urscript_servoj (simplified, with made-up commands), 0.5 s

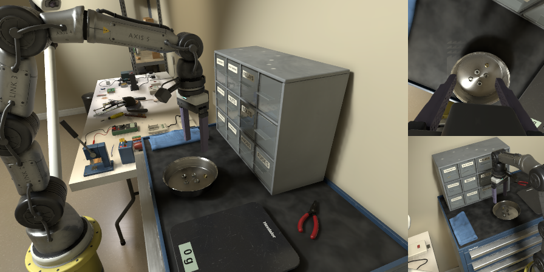R joints -3 3 14 89 0 74 -17, 378 23 120, 0 1 -100, 35 -94 -1, 66. Camera 248 -502 435, 25 84 -49, 95 -31 -5
servoj([-0.0574, 0.0486, 0.2512, 1.5555, 0.0076, 1.2837, -0.2971])
rq_move(44)

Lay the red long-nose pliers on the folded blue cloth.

servoj([0.2483, 0.1377, 0.2513, 1.4774, 0.0007, 1.2724, -0.8053])
